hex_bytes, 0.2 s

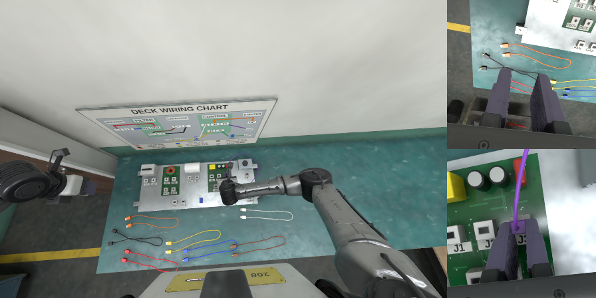R 16 801 144, -3 85 53, 100 0 6, 13. L -458 514 56, 0 100 0, 100 0 7, 24. Base. Head -4 69. Camera 852, 0 93 36, 100 0 0

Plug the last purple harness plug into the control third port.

800800800800800800B46800800800800800800BE9800800800800800
